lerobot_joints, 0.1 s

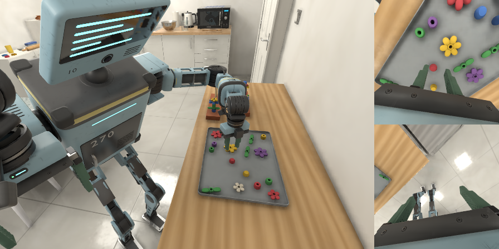R joints 11 139 39 108 137 -86 41, 420 -269 1145, 0 0 -100, 0 -100 0, 110. L joints 100 67 -74 116 -97 91 16, 449 337 862, 0 0 -100, 53 85 -1, 39. Torso joints 379. Base. Camera 712 -247 1429, -54 61 -58, 77 64 -5
{"right_j1.pos": 10.8, "right_j2.pos": 139.1, "right_j3.pos": 39.4, "right_j4.pos": 107.5, "right_j5.pos": 137.0, "right_j6.pos": -86.0, "right_j7.pos": 41.0, "right_grip.pos": 100, "left_j1.pos": 100.1, "left_j2.pos": 66.5, "left_j3.pos": -74.5, "left_j4.pos": 115.6, "left_j5.pos": -97.2, "left_j6.pos": 91.4, "left_j7.pos": 15.8, "left_grip.pos": 36, "t1.pos": 379.0, "forward.pos": 0.0, "left.pos": 0.0, "turn_left.pos": 0.0}

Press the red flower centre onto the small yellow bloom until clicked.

{"right_j1.pos": 10.8, "right_j2.pos": 139.0, "right_j3.pos": 39.4, "right_j4.pos": 107.6, "right_j5.pos": 137.0, "right_j6.pos": -86.0, "right_j7.pos": 41.1, "right_grip.pos": 100, "left_j1.pos": 98.9, "left_j2.pos": 62.3, "left_j3.pos": -75.3, "left_j4.pos": 112.7, "left_j5.pos": -100.0, "left_j6.pos": 90.3, "left_j7.pos": 18.4, "left_grip.pos": 36, "t1.pos": 379.0, "forward.pos": 0.0, "left.pos": 0.0, "turn_left.pos": 0.0}
